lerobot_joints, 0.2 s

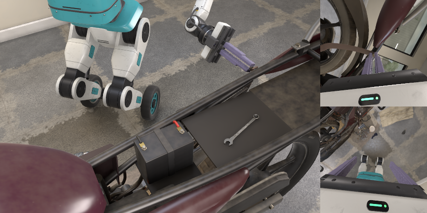R joints 151 2 -115 70 -27 98 -122, 372 10 1042, 0 0 -100, 0 -100 0, 128. L joints 75 117 -126 122 -40 -70 76, 285 699 763, 61 79 -7, -36 35 87, 9. Torso joints 153. Camera 1054 698 1354, -65 -25 -72, -31 95 -5
{"right_j1.pos": 150.9, "right_j2.pos": 2.2, "right_j3.pos": -114.8, "right_j4.pos": 70.3, "right_j5.pos": -27.4, "right_j6.pos": 97.5, "right_j7.pos": -122.0, "right_grip.pos": 100, "left_j1.pos": 75.0, "left_j2.pos": 117.4, "left_j3.pos": -126.3, "left_j4.pos": 122.3, "left_j5.pos": -40.2, "left_j6.pos": -70.1, "left_j7.pos": 76.3, "left_grip.pos": 7, "t1.pos": 152.5}

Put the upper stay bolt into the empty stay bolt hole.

{"right_j1.pos": 150.9, "right_j2.pos": 2.3, "right_j3.pos": -114.8, "right_j4.pos": 70.4, "right_j5.pos": -27.4, "right_j6.pos": 97.5, "right_j7.pos": -122.0, "right_grip.pos": 100, "left_j1.pos": 74.9, "left_j2.pos": 117.4, "left_j3.pos": -126.3, "left_j4.pos": 122.3, "left_j5.pos": -40.2, "left_j6.pos": -70.1, "left_j7.pos": 76.3, "left_grip.pos": 15, "t1.pos": 152.6}
